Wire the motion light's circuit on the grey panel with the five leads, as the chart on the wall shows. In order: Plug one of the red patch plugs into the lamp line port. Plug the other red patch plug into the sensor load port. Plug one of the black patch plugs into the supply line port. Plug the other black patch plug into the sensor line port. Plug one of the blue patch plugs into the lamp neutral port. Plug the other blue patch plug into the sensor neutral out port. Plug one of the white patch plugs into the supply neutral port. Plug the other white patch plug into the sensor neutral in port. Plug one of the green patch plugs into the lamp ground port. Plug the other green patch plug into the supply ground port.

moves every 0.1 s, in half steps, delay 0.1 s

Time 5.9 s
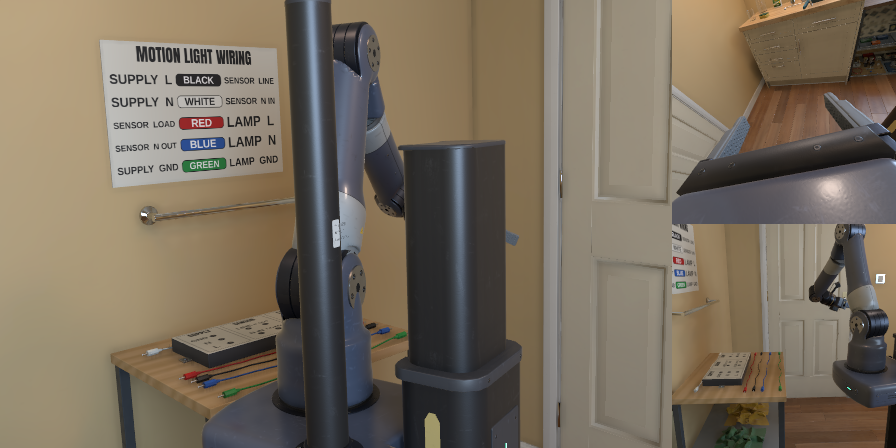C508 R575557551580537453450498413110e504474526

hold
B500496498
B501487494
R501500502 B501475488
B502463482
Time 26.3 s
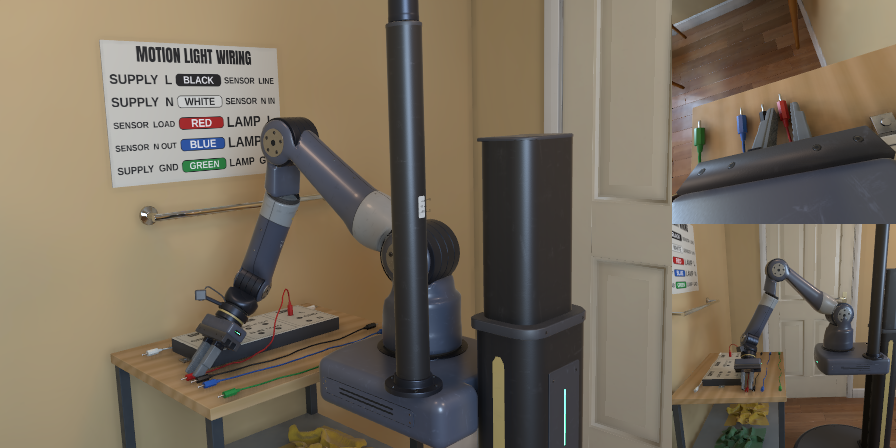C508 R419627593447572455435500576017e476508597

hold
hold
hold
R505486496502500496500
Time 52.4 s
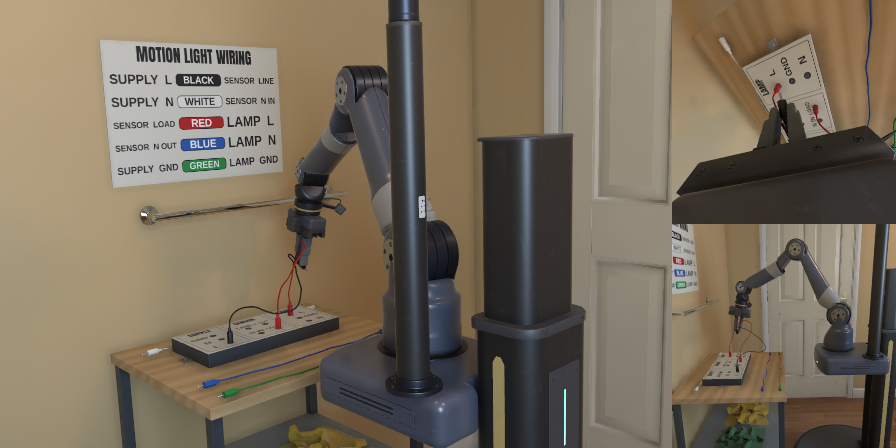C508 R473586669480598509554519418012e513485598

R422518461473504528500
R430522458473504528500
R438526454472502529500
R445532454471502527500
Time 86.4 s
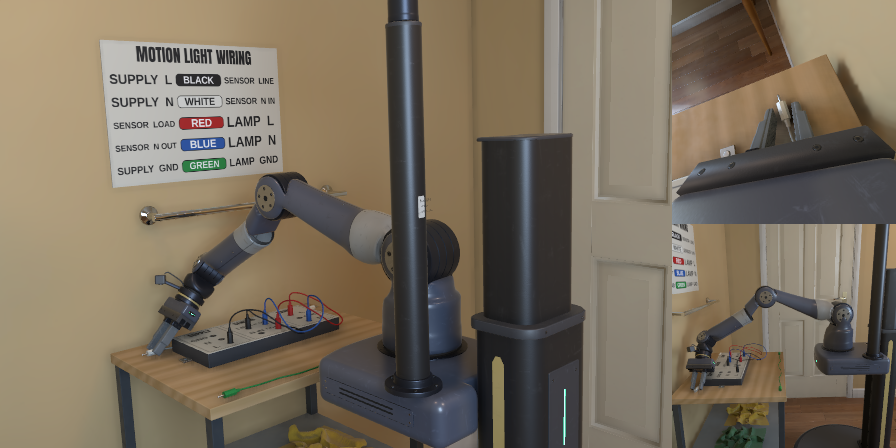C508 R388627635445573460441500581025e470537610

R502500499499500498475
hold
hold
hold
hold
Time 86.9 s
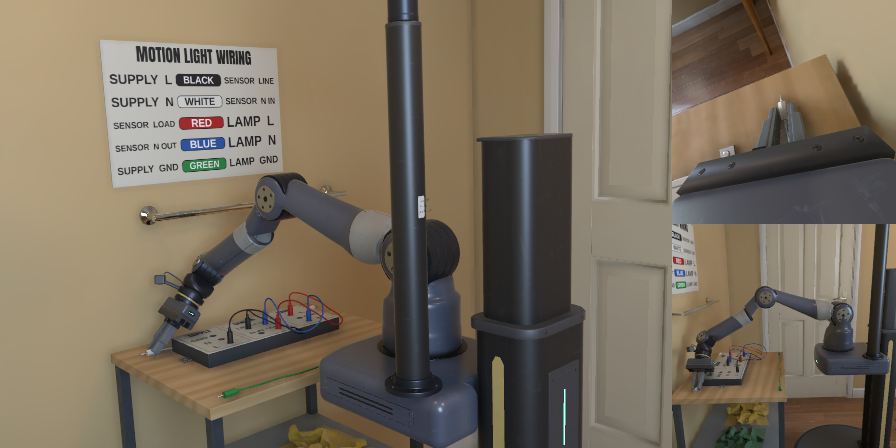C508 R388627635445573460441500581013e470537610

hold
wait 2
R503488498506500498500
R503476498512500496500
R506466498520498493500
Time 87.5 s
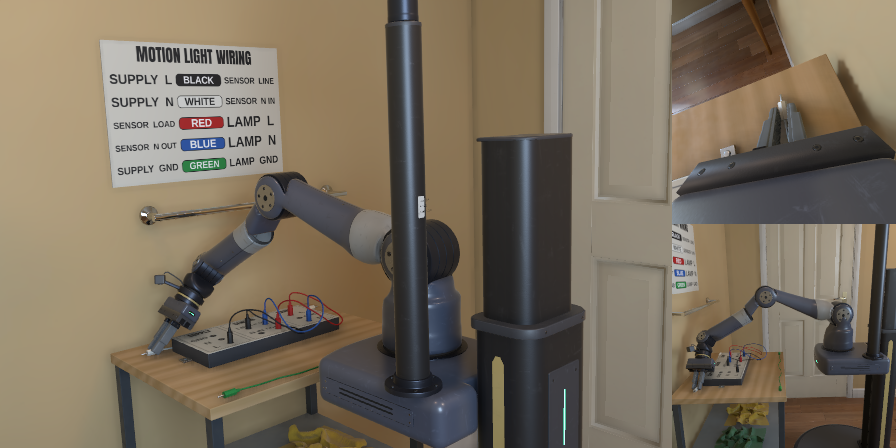C508 R388627635446574461441499581013e470535609

R510464497526498488500
R515464496529498485500
R522466496532498483500
R529468495534498482500
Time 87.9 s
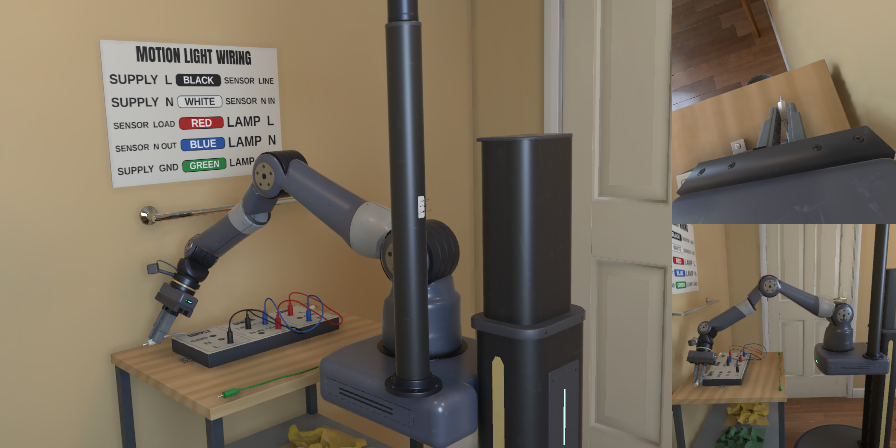C508 R389619634453584475440490579013e470523603

R534468495533496480500
R539472495531496479500
R544474494531496479500
R546476495530496477500
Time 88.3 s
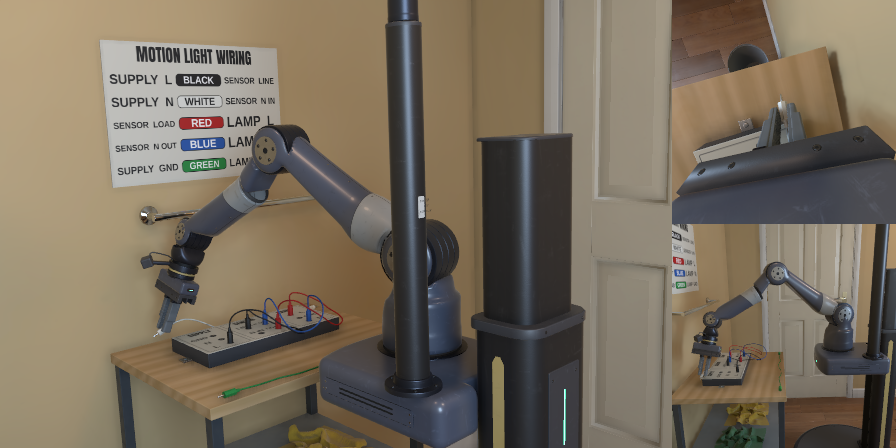C508 R396613633466594496436480574013e472510594

R546478495529496475500
R548482496528496474500
R552482498527498472500
R552486498525498471500
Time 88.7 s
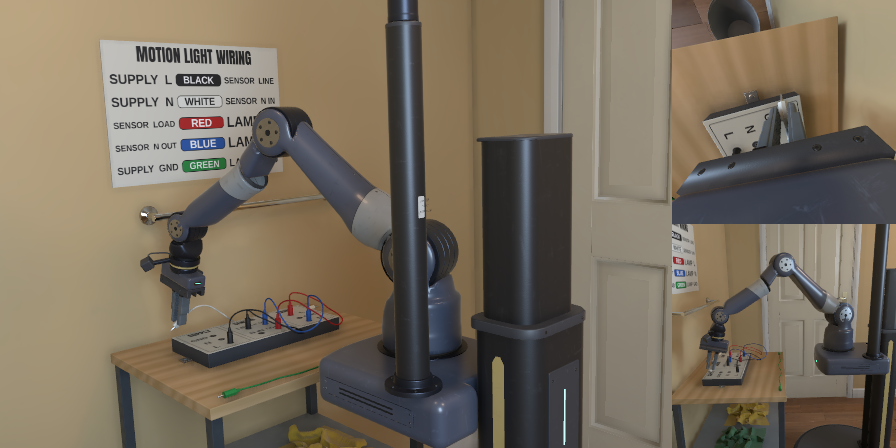C508 R406609632483597516429477567013e474502586

R550488500525496471500
R547492499524496469500
R543494500523498470500
R543498500521498469500
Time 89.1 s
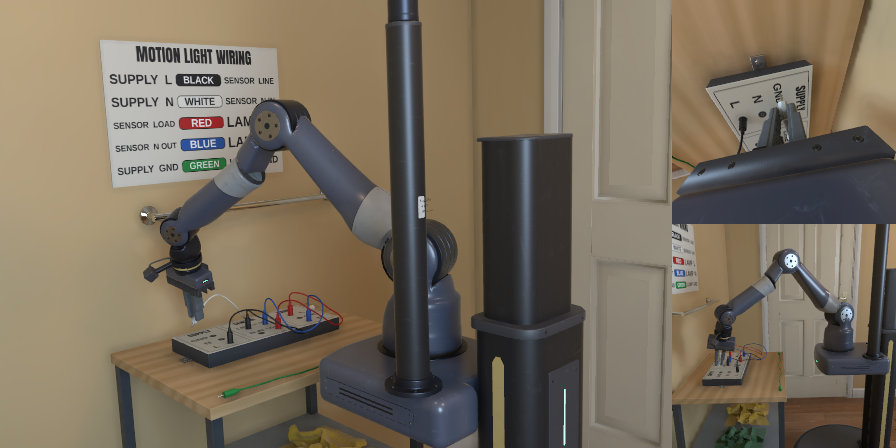C508 R416606632504594534423481561013e473500581

R538500501521496469500
R536504501521498469500
R530506500520498470500
R524508502518498471500
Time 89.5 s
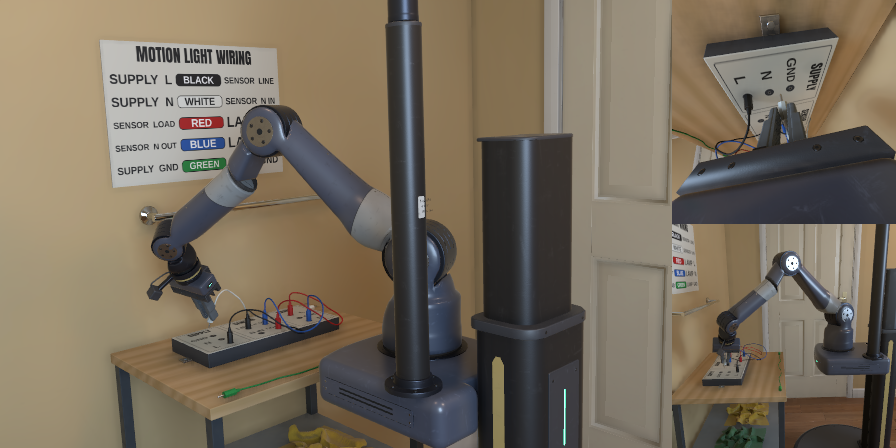C508 R425607632525584549419491557013e469503577

R518510501517500472500
R513510500513500477500
R509510498509500486500
R507512500
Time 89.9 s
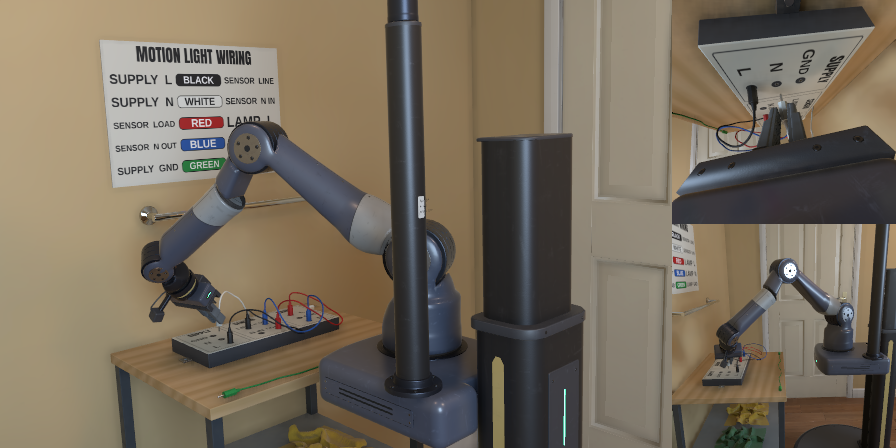C508 R428609632541569559417501556013e461511576

R504514499
R504510499500500500500
hold
hold
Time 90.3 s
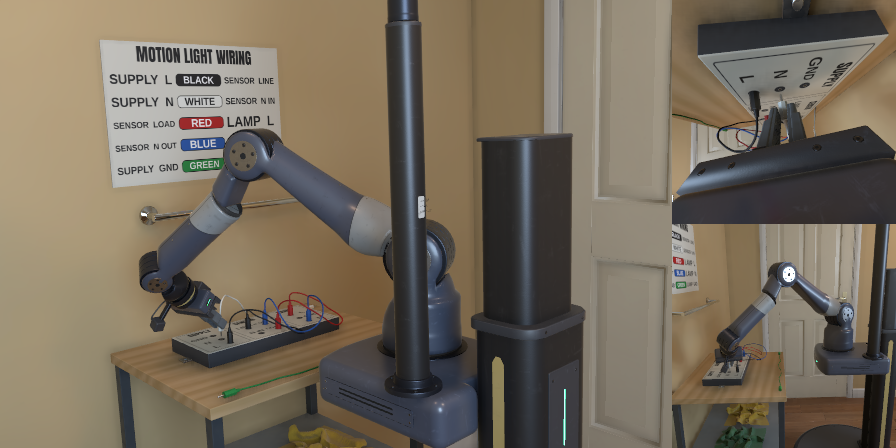C508 R429612632542568560418502557013e461513576

hold
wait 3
R503496500
hold
R504498502
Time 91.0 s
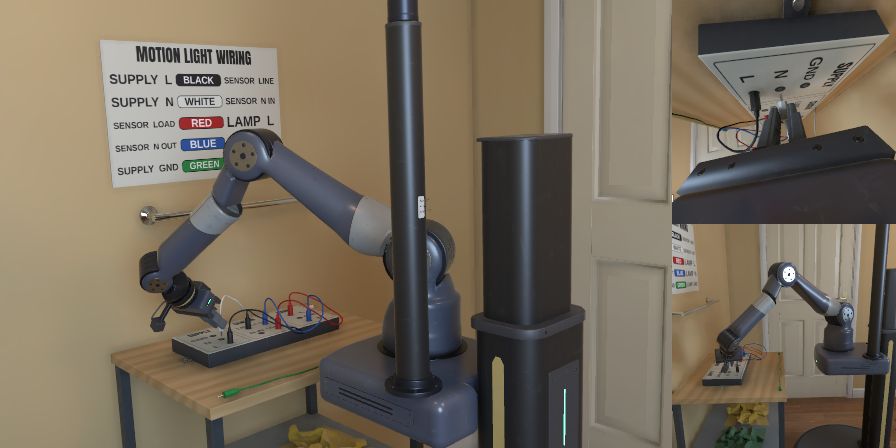C508 R429612632542568560417502556013e461513576

hold
hold
R503504500
R503510500
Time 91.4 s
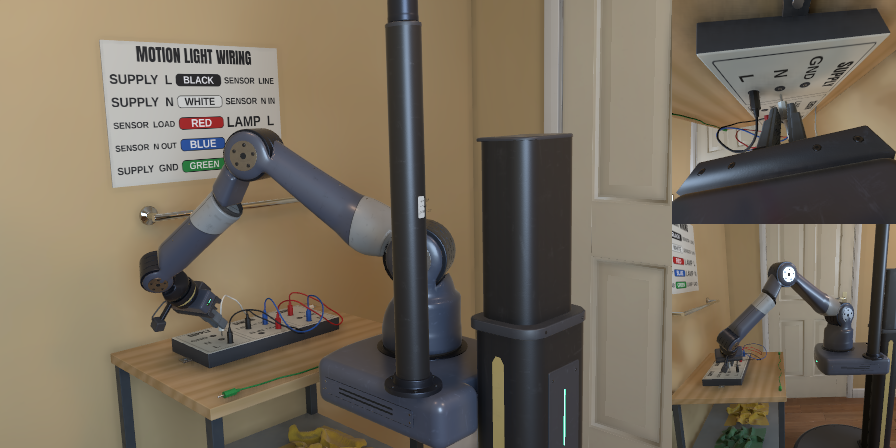C508 R429612632542568560418502556013e461513576

R501512502
R501512502
R503514500
R504522499
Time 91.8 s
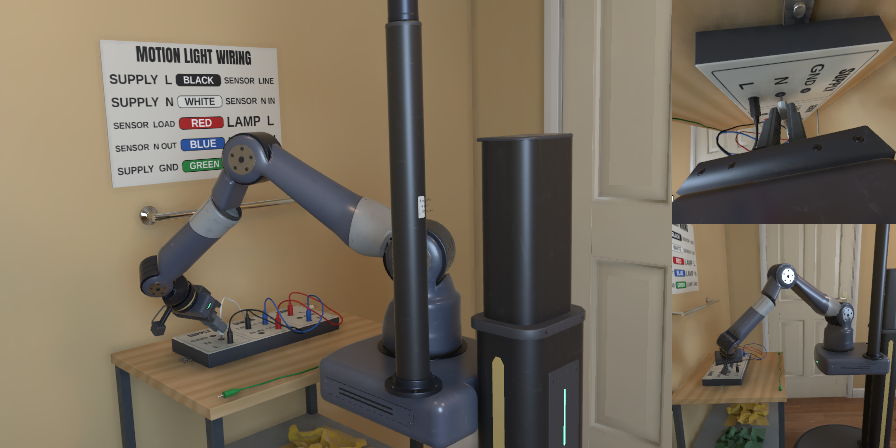C508 R429614632542568560418502557013e460514576

R504520499
R504520499
R506520501
R504520502
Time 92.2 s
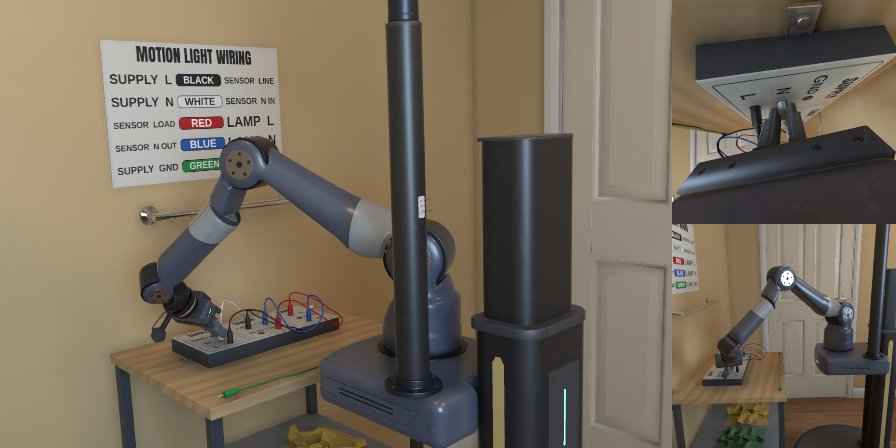C508 R429617632543567561417501556013e458517576

hold
hold
R506514501
R506506501
R506502501
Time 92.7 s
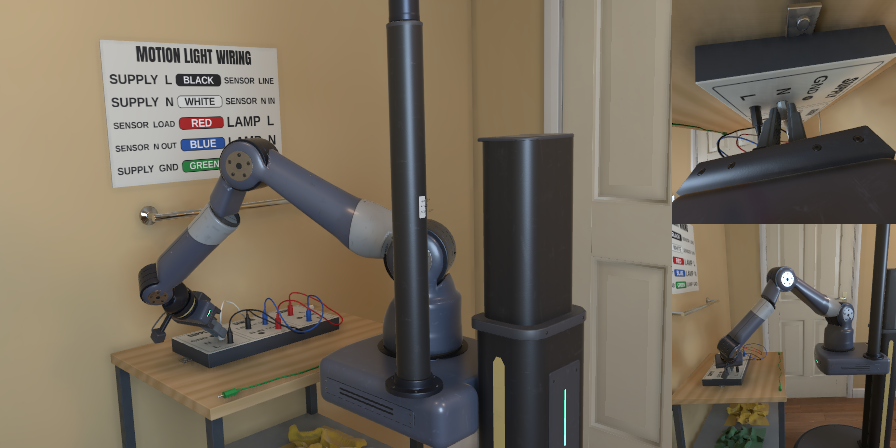C508 R429617632543567561418501557013e458517576

R506500501
hold
hold
R506500501498500501512
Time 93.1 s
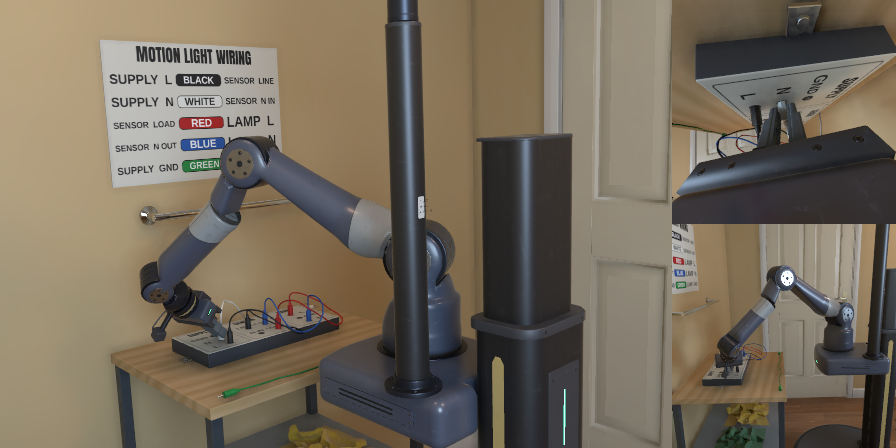C508 R429617632542568560417501556013e459516576

hold
hold
hold
R497490492
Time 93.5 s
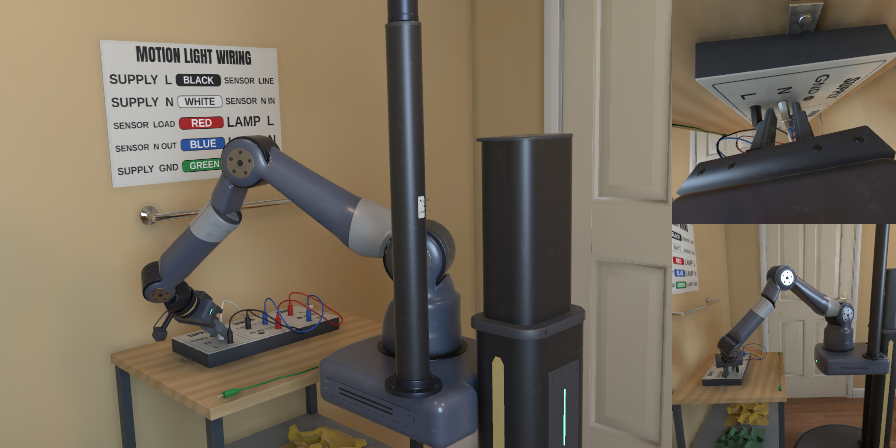C508 R429617633542568560417501556025e459516577

R489476483
R486464478498496497500
R487460477493488490500
R492460483488480484500
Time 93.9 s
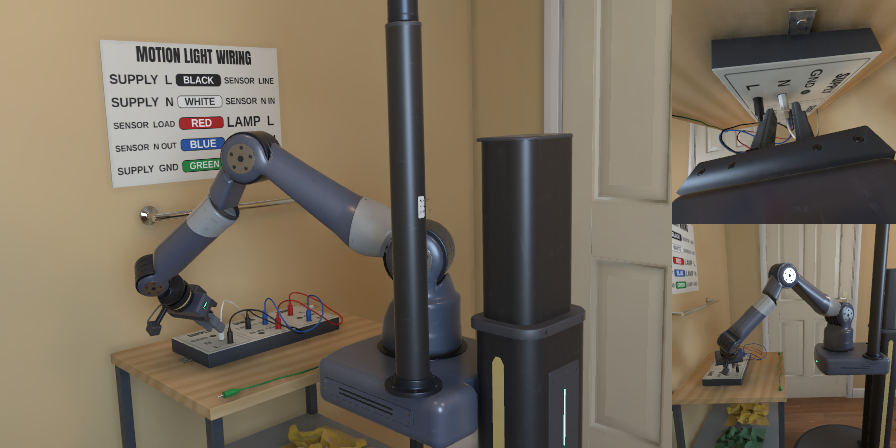C508 R427612629542568560416504554025e459514574

R497462492487474480500
R503468500487474480508
R509470508487474480500
R517474515486474478500
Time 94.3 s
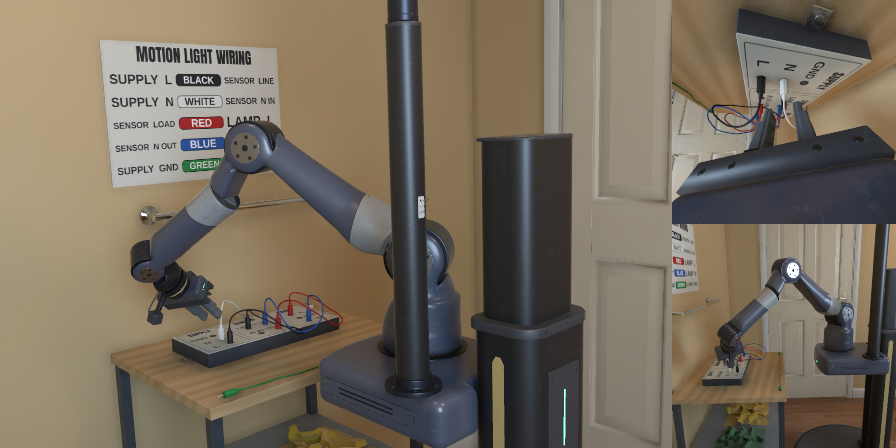C508 R426604628541568561409521536032e462509572

R519478518486472478500
R523480523486472478500
R527482529486474478500
R528484534487474480500
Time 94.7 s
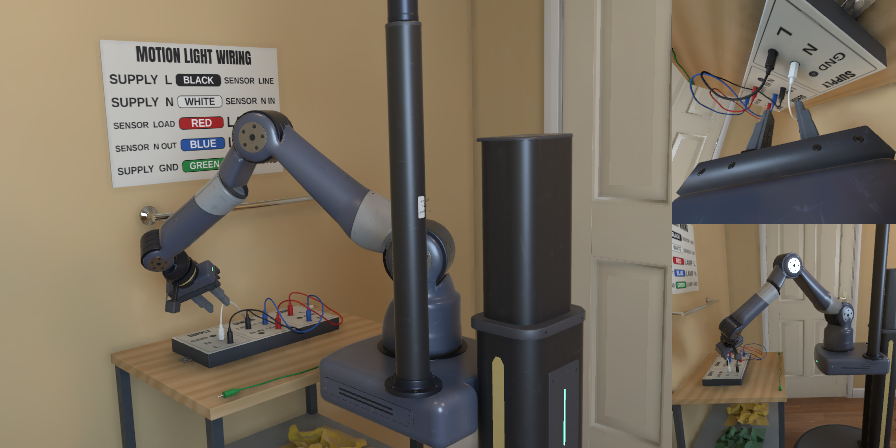C508 R430600632539568562409540514033e466504573

R531486537487474480500
R533488540486474478500
R534490545487474477500
R534494545487474477500
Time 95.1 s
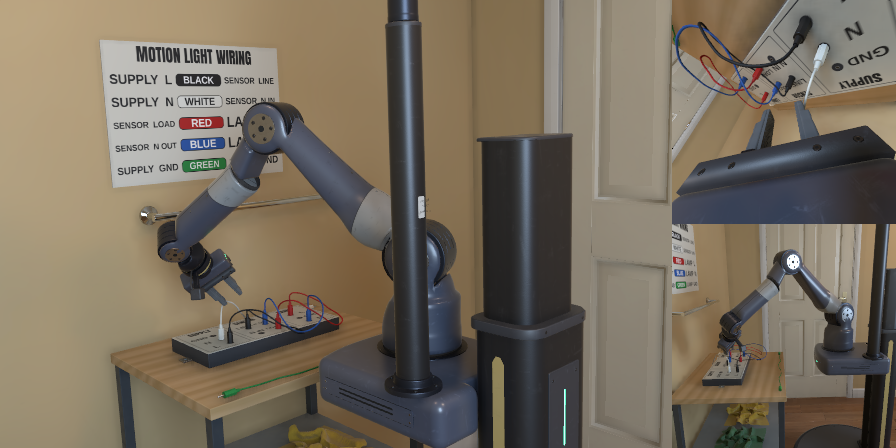C508 R436597641538568562417555491033e470501577

R535496546486476478500
R536496551486474478500
R536498551486474478500
R534500552486476478500
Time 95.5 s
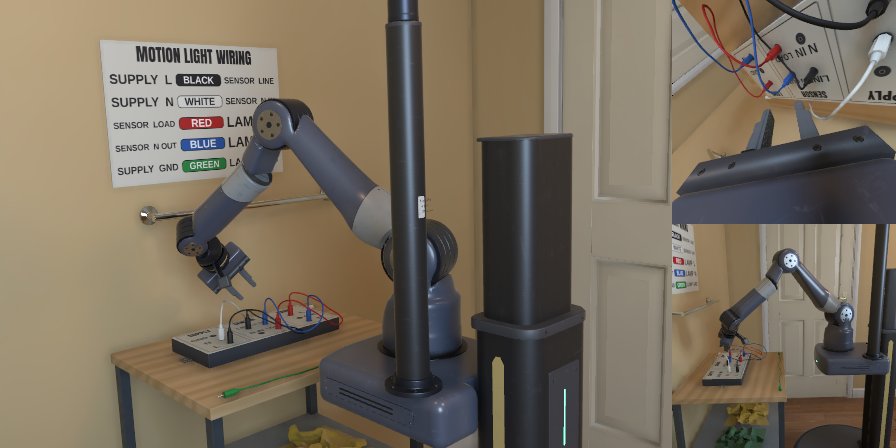C508 R445597653538569562433567467033e475499584

R535502556487474477500
R538504556487474477500
R538506556485476477500
R535508556485476477500
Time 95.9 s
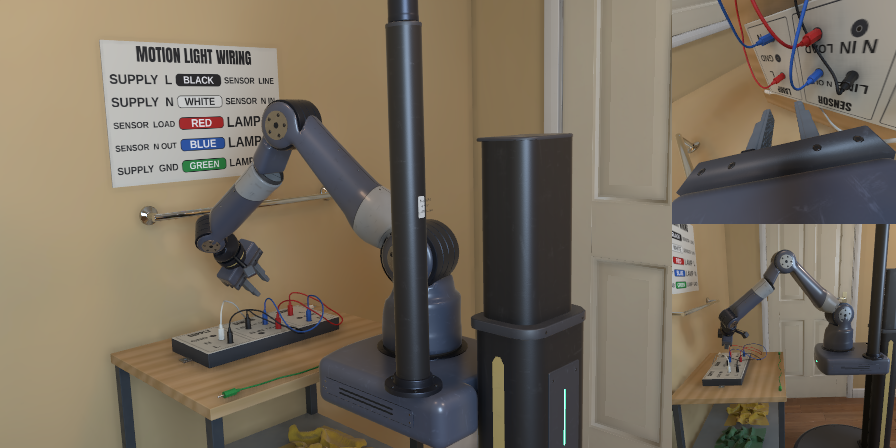C508 R452597663538568562451572451033e478499589

R534510557485476477500
R532510556485476477500
R534512557485476477500
R532512556485476477500
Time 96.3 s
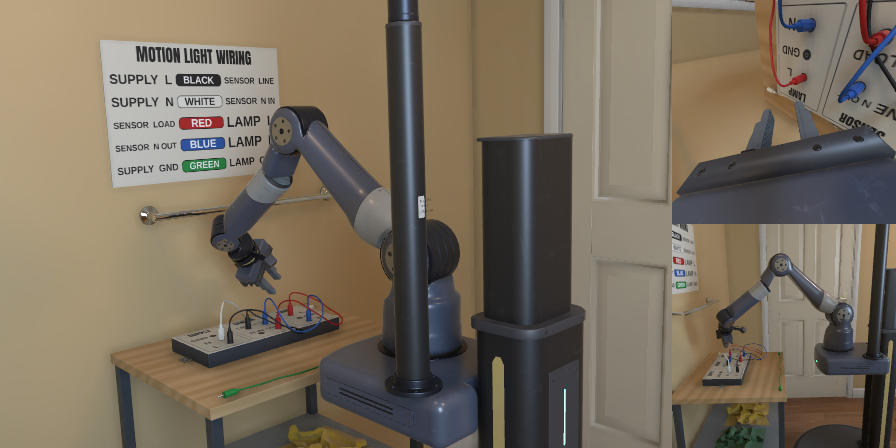C508 R459600676539569561475572435033e481502597

R531514554485476477500
R528514554485476477500
R527516552485478477500
R526516551483478478500
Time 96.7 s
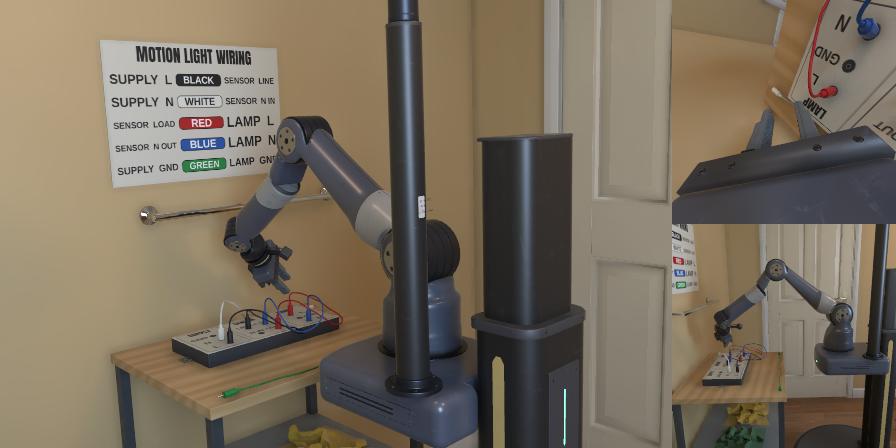C508 R465603689541569559501565424033e483507604

R525518549483478478500
R524518547482478476500
R521520544482478476500
R520520543482478476500
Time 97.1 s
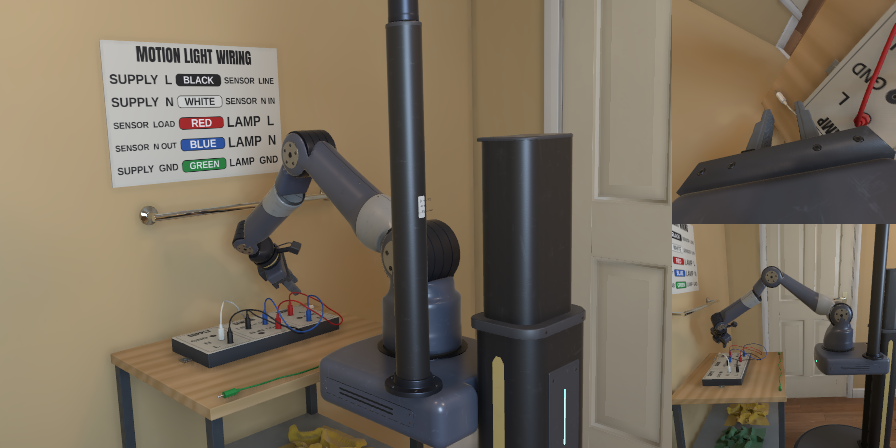C508 R470608700544570556524551418033e485515612

R519520541482478476500
R518520539480478477500
R515520536480478477500
R515520533480478477500
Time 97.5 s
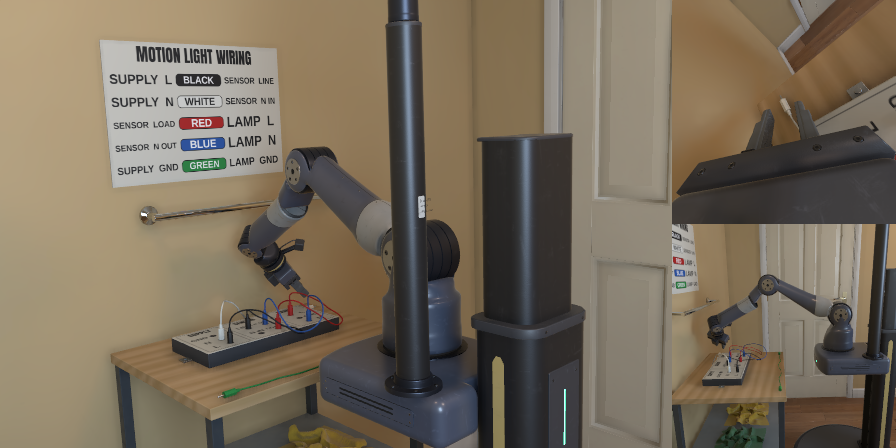C508 R474613709548570553546532417033e486524618

R512518529481480479500
R510516523481480479500
R509514518480482480500
R507512512483486485500
